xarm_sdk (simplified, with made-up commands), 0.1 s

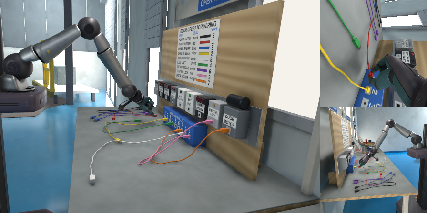R 718 94 61, 71 -16 -68, 21 98 0, 3, tips 16 33 124, 16 59 125, 6 45 62, -10 43 56, -22 41 51. Base. Camera 332 -1165 392, 31 93 -21, 95 -31 6
arm.set_servo_cartesian([717.6, 94.0, 61.4, -179.8, 46.9, 168.0])
arm.set_gripper_position(29)
arm.move_thumb(15.9, 33.3, 123.8)
arm.move_index(15.7, 58.7, 125.3)
arm.move_middle(6.4, 44.6, 62.5)
arm.move_ring(-9.9, 43.5, 55.6)
arm.move_little(-21.7, 41.4, 50.6)
base.move(0.0, 0.0, 0.0)

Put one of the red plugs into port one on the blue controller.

arm.set_servo_cartesian([747.7, 88.3, 50.6, -180.4, 47.2, 178.6])
arm.set_gripper_position(0)
arm.move_thumb(17.1, 48.6, 118.4)
arm.move_index(18.6, 42.3, 119.2)
arm.move_middle(6.3, 44.5, 62.3)
arm.move_ring(-10.0, 43.7, 55.4)
arm.move_little(-21.3, 41.4, 50.7)
